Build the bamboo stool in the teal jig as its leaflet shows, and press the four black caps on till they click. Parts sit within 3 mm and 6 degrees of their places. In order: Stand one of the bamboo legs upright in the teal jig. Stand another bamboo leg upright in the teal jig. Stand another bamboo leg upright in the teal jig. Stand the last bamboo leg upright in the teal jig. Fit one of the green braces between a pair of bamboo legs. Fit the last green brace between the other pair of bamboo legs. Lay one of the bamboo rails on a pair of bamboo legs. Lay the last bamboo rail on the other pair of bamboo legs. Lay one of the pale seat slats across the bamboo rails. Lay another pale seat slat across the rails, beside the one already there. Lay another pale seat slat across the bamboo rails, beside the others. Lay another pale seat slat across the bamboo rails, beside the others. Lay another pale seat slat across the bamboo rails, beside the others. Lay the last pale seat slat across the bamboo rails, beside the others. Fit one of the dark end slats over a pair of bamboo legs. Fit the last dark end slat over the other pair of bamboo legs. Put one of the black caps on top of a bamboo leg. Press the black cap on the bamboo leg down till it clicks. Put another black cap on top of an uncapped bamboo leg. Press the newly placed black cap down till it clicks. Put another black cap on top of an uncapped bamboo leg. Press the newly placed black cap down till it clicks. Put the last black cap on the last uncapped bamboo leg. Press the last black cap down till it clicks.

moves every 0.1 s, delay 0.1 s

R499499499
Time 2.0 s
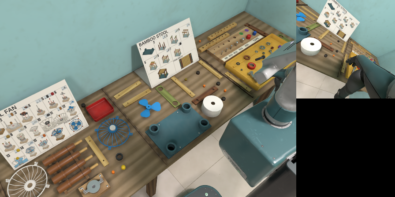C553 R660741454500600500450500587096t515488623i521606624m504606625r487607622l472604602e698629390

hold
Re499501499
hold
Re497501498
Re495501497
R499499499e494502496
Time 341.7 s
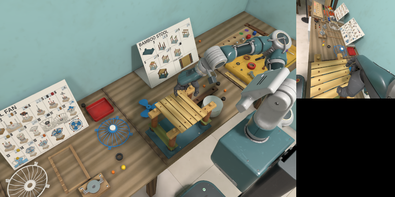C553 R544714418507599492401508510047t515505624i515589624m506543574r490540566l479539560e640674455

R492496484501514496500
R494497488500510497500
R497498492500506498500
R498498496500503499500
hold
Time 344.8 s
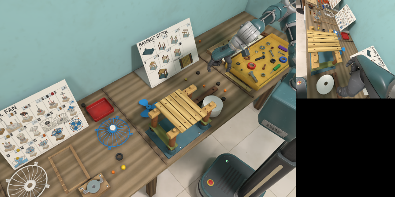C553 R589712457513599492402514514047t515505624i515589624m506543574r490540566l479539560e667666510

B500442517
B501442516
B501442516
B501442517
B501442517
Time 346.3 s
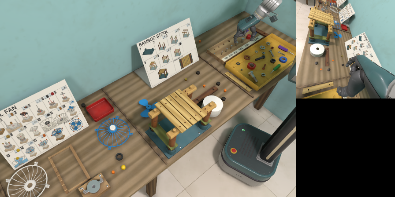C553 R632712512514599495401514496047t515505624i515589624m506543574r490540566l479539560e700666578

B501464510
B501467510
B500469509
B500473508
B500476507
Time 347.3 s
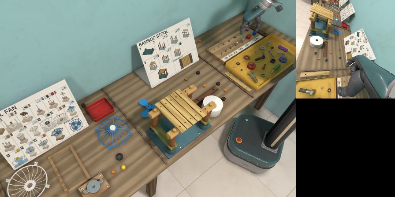C553 R644712531514599495401514491047t515505624i515589624m506543574r490540566l479539560e709665603

hold
hold
hold
hold
R501500499
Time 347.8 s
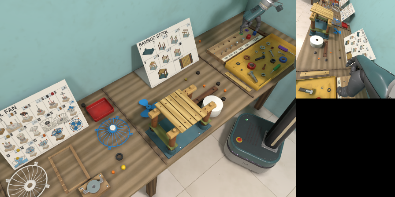C553 R644712532514599496401514491047t515505624i515589624m506543574r490540566l479539560e709666604

R500502496500502500500
R500505492501505499500
R500510486502508498500
R500514481502511497500
R500520479503515495500
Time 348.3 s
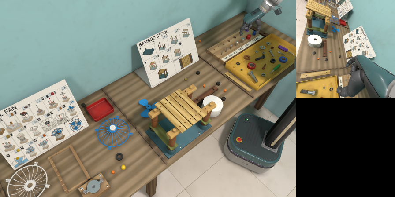C553 R644716527517598495401517502047t515505624i515589624m506543574r490540566l479539560e702663600

R500525479503517495500
R499530482503518495500
R500533485503518495500e467499477
R500536489504518495500
R499538491504518495500
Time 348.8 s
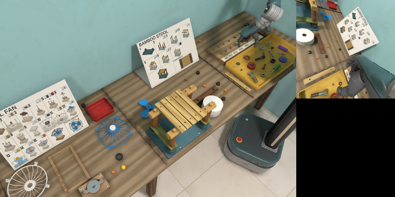C553 R644731519524597494408525532047t515505624i515589624m506543574r490540566l479539560e687661591

R499539492503519495500
R499539492503519495500
R499539492503518495500
R499540492503517496500e476521481
R500541493503515496500e478524480
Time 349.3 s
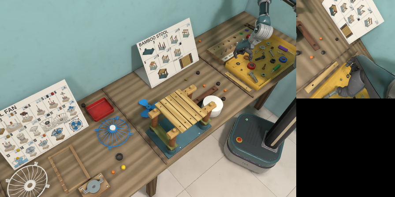C553 R643752515531595490428530562047t515505624i515589624m506543574r490540566l479539560e671670580

R500542494503513497500e481528483
R500540495502510498500e486527489
R500536497501506499500e490523491
R501527498
R501517498
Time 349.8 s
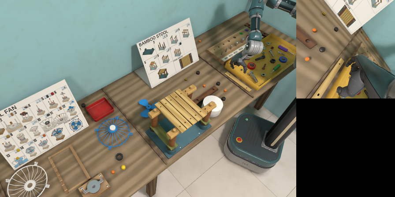C553 R643773513534593488442531575047t515505624i515589624m506543574r490540566l479539560e662683572

R501508499500500500500
R500502499
hold
hold
R499505499
R498511500
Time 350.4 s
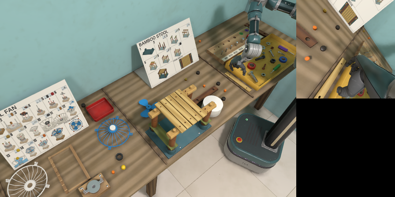C553 R643776513534593488442531575047t515505624i515589624m506543574r490540566l479539560e661686571

R498517500e500519502
R498520499
R499516499
R500510499e501514501
Re502510503
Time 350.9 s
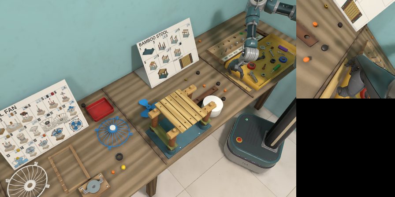C553 R642785514534593488442531575047t515505624i515589624m506543574r490540566l479539560e660695571

hold
hold
hold
R500501499
R500503499e502508503
R501504499e503514503
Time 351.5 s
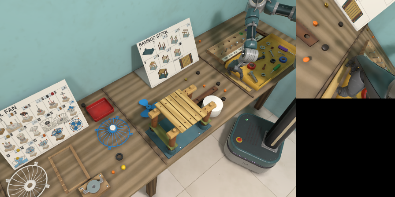C553 R642786514534593488442531575047t515505624i515589624m506543574r490540566l479539560e661696571

R501504499e504514505
R501504499
R501500499
Ri500501500
hold
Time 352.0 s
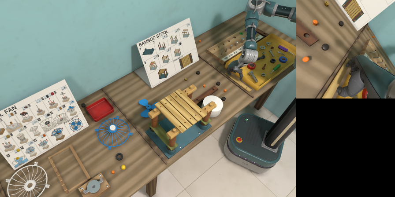C553 R642787514534593488442531575046t515505624i515589624m506543574r490540566l479539560e662701573

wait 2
R500500499
hold
R499500500
R499501501i499501500
R496502506
R493502511
R491502516
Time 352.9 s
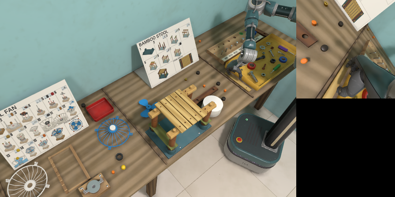C553 R641787515534593488442531575045t515505624i514587624m506543574r490540566l479539560e662701573

R489501519i500505500
R488501520
R488501520i501507499
R488501520i501507499
R489501520i501508499
